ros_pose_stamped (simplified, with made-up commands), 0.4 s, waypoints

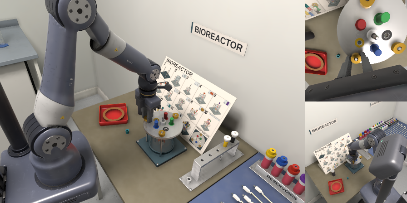R 420 84 157, -1 0 -100, 19 -98 -1, 26. Base. Camera 132 -557 772, 35 72 -60, 91 -42 2
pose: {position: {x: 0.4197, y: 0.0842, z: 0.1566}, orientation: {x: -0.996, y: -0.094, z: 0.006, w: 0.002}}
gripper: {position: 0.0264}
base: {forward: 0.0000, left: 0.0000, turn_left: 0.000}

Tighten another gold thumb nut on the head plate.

pose: {position: {x: 0.4205, y: 0.0838, z: 0.1573}, orientation: {x: -0.937, y: 0.349, z: 0.004, w: 0.000}}
gripper: {position: 0.0003}
base: {forward: 0.0001, left: 0.0000, turn_left: 0.000}
